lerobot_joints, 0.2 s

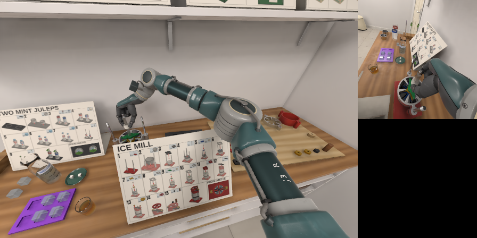R joints 97 -2 -86 55 126 -67 -20, 523 248 241, -36 10 -93, 18 98 4, 10, tips 15 30 124, 15 63 125, 7 45 62, -10 43 56, -22 42 50. Torso joints 635. Base. Head 3 37. Camera 141 4 570, 79 4 -61, 5 -100 0
{"j1.pos": 96.5, "j2.pos": -1.9, "j3.pos": -85.9, "j4.pos": 55.4, "j5.pos": 126.3, "j6.pos": -67.3, "j7.pos": -19.6, "grip.pos": 10, "thumb_x.pos": 15.4, "thumb_y.pos": 29.6, "thumb_z.pos": 123.7, "index_x.pos": 15.2, "index_y.pos": 62.9, "index_z.pos": 125.1, "middle_x.pos": 6.6, "middle_y.pos": 45.4, "middle_z.pos": 62.5, "ring_x.pos": -9.9, "ring_y.pos": 43.4, "ring_z.pos": 55.5, "little_x.pos": -21.9, "little_y.pos": 41.9, "little_z.pos": 50.5, "t1.pos": 635.0, "forward.pos": 0.0, "left.pos": 0.0, "turn_left.pos": 0.0, "pan.pos": 2.8, "tilt.pos": 37.2}

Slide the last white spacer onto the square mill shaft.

{"j1.pos": 93.3, "j2.pos": -0.8, "j3.pos": -87.3, "j4.pos": 57.8, "j5.pos": 124.3, "j6.pos": -63.8, "j7.pos": -19.6, "grip.pos": 0, "thumb_x.pos": 16.3, "thumb_y.pos": 40.2, "thumb_z.pos": 120.8, "index_x.pos": 17.2, "index_y.pos": 53.4, "index_z.pos": 122.6, "middle_x.pos": 6.5, "middle_y.pos": 44.6, "middle_z.pos": 63.0, "ring_x.pos": -10.1, "ring_y.pos": 42.8, "ring_z.pos": 55.7, "little_x.pos": -21.5, "little_y.pos": 41.9, "little_z.pos": 50.5, "t1.pos": 634.9, "forward.pos": 0.1, "left.pos": -0.1, "turn_left.pos": 0.0, "pan.pos": 2.8, "tilt.pos": 37.2}
